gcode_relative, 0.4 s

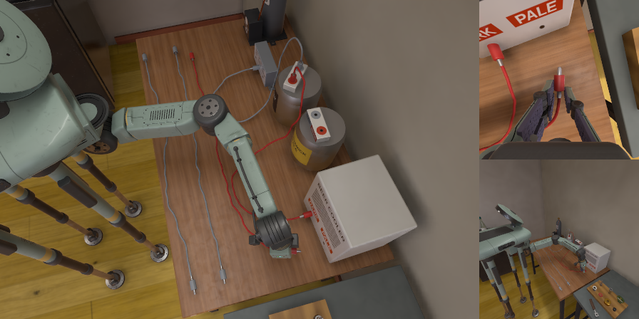R 499 -590 69, 18 -14 -97, -62 -79 0, 18. Base. Camera 279 -676 1100, 24 36 -90, 82 -57 -1

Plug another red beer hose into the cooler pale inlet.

G91 G1 X42.7 Y-24.8 Z-14.3 A-0.2 B0.0 C17.0 S9.7
